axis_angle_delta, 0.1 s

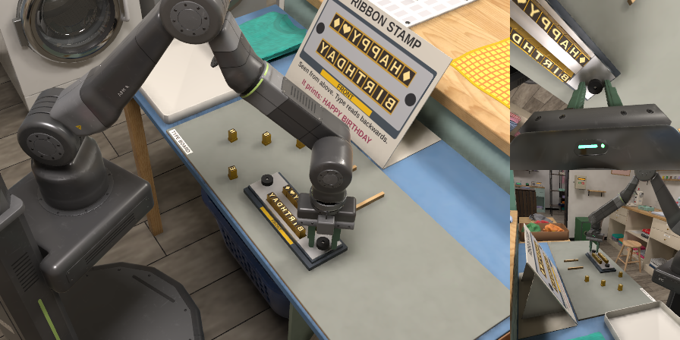R 243 -525 52, 0 0 -100, 46 -89 0, 35. Base. Camera -471 -849 1072, 57 39 -72, 56 -83 -1

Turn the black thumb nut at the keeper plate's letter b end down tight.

position: 0.0 0.0 0.0; rotation: 0.01 0.01 1.00 26.2
base: 0.0 0.0 0.0
